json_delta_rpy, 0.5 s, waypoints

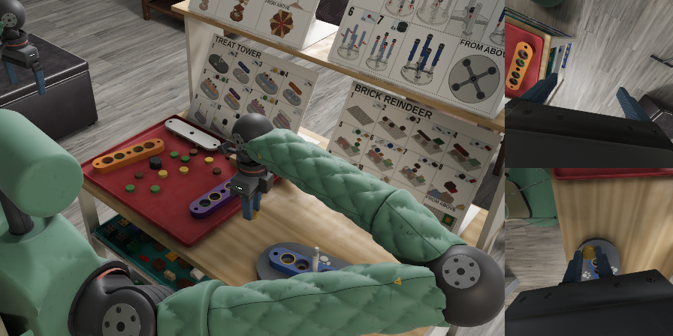R 455 -239 162, 0 1 -100, 100 3 0, 25. L 516 552 227, 0 0 -100, 0 100 0, 110. Camera -339 -710 989, 68 40 -61, 52 -86 1

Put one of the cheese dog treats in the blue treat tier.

{"right": {"position": {"x": 9.4, "y": -176.2, "z": 1.4}, "rotation": {"roll": -0.6, "pitch": 0.0, "yaw": 0.0}, "grip": 0.17}, "left": {"position": {"x": 0.3, "y": -0.2, "z": 0.0}, "rotation": {"roll": 0.1, "pitch": 0.0, "yaw": 0.0}}}
